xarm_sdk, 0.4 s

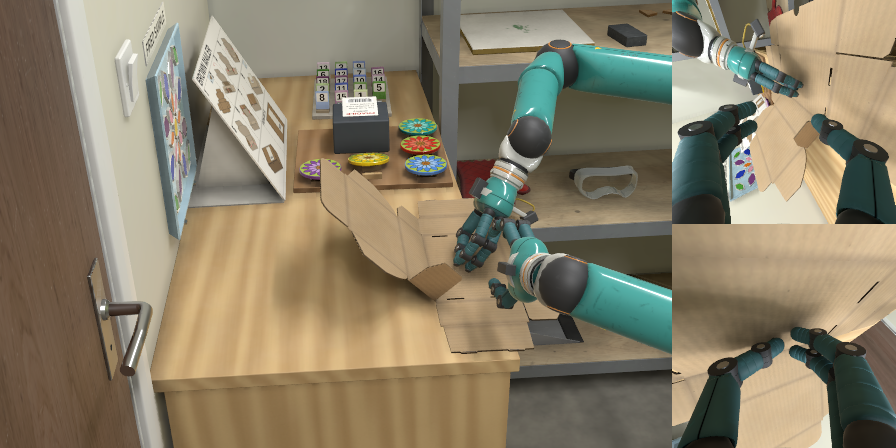R 615 -24 19, 52 40 -75, -24 91 33, 5, tips 0 -8 142, 12 15 145, -12 13 146. L 582 116 102, 19 -91 -37, 16 40 -90, 60, tips 0 40 145, 12 -38 146, -12 -38 146. Base. Camera 820 1253 801, 0 -88 -48, -100 2 -4
right.set_servo_cartesian([615.0, -23.7, 19.0, 156.5, 35.0, -179.4])
right.set_gripper_position(35)
right.move_thumb(0.0, -8.2, 142.2)
right.move_index(11.5, 15.2, 145.0)
right.move_middle(-11.5, 13.1, 145.8)
left.set_servo_cartesian([582.1, 115.5, 101.7, -112.5, 12.7, -173.6])
left.set_gripper_position(407)
left.move_thumb(0.0, 39.5, 145.5)
left.move_index(11.5, -37.9, 146.4)
left.move_middle(-11.5, -38.1, 146.4)
base.move(0.0, 0.0, 0.0)

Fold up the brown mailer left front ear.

right.set_servo_cartesian([616.8, -23.3, 6.0, 157.8, 18.7, -179.4])
right.set_gripper_position(76)
right.move_thumb(0.0, -14.0, 145.0)
right.move_index(11.5, 15.7, 146.2)
right.move_middle(-11.5, 13.2, 145.7)
left.set_servo_cartesian([484.4, 97.8, 82.4, -111.9, 1.0, -165.7])
left.set_gripper_position(408)
left.move_thumb(0.0, 39.5, 145.6)
left.move_index(11.5, -38.2, 146.4)
left.move_middle(-11.5, -38.2, 146.4)
base.move(0.0, -0.1, 0.0)
